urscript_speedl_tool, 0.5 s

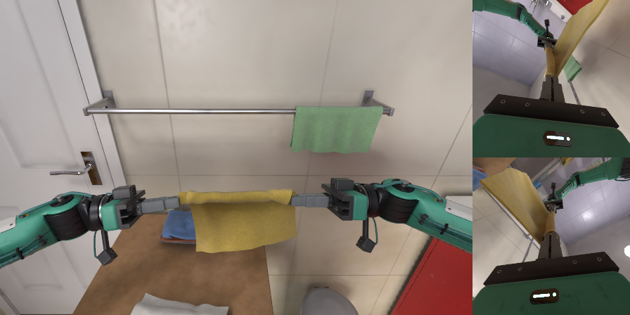R 124 306 383, -100 0 1, 0 -38 -92, 2. L -128 307 378, 99 -7 12, -8 38 92, 2. Base. Head 0 28. Camera 1459, 0 47 88, 100 0 0

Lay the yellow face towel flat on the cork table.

speedl(in_tool([0.000, 0.000, 0.000, 0.00, 0.00, -0.06]), a=5) # right
rq_move(255) # right
speedl(in_tool([0.000, 0.000, 0.000, 0.03, 0.03, 0.06]), a=5) # left
rq_move(255) # left
set_base([0.000, 0.000, 0.000])
set_head([0.00, 0.00])
